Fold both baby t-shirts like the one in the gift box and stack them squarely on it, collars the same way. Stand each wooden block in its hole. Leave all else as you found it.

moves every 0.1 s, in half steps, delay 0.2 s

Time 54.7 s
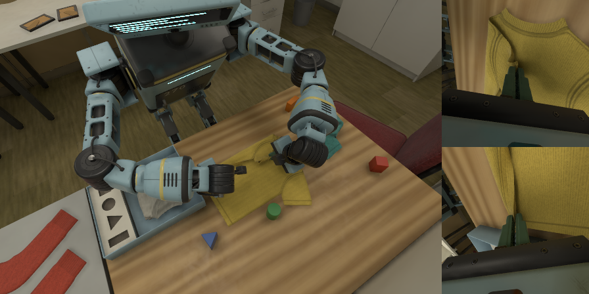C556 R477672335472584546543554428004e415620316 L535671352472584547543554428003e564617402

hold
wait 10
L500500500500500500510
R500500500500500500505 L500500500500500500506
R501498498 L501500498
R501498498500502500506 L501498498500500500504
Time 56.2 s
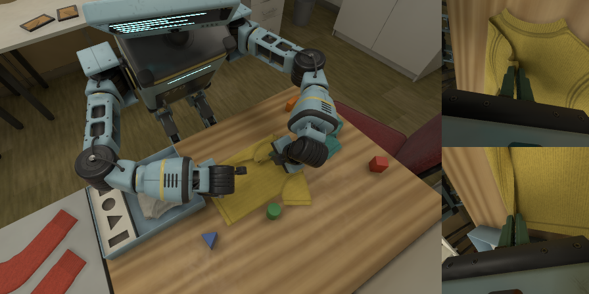C556 R477672335472584546543554428004e415620316 L535671352472584547543554428013e564617402

R501498498 L501498498
R501498498500500500504 L501498498500500500509
R502496496 L501496498
R502496494 L502496496500500500512
R503496493498500499500 L505496493
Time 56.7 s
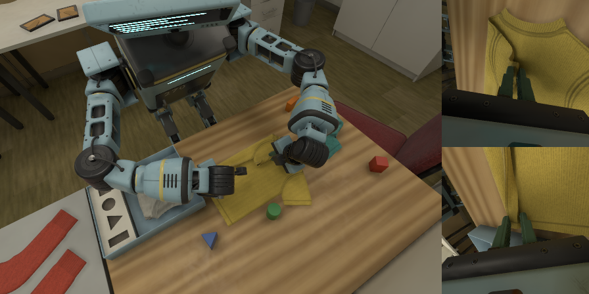C556 R477672334472584547543554428018e415620316 L535671352472584547543554428009e563617402

R507494488496500498504 L507494488498500499500
R512492483495500496500 L510492481494500498500
R514492478493500495500 L514492478493500495503
R513492475493500497500 L515490476492500494500
R515490476491500496503 L515488476490500493500
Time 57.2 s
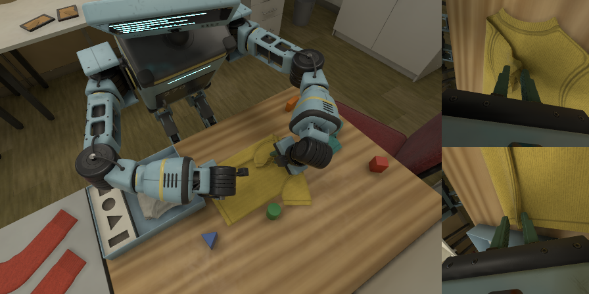C556 R478670332473585545544552427022e416619316 L537669349473585545543553427021e562617400

R515488476490500493500 L515486476490500493500
R515484476486500492500 L515482476488500493505
R515480476484500491500 L515480474484500491500
R515476476482500490500 L515476474482500490500
R514472473481500488500 L515474474481500488500e505470509
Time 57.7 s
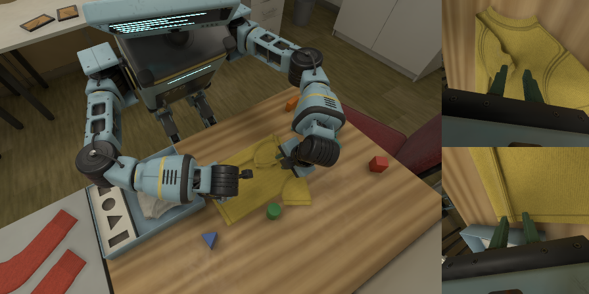C556 R482667325478590536546543422025e418616317 L541666342478590537546543423029e560613399

R514470473479500487503e487468499 L515474476479500487504
R515468474478500486500 L515472476478500486500
R516468477477500488500 L515470476477500488500
R514468478479500489500 L515472476479500489500
R514470478481500488500 L514472478481500488503
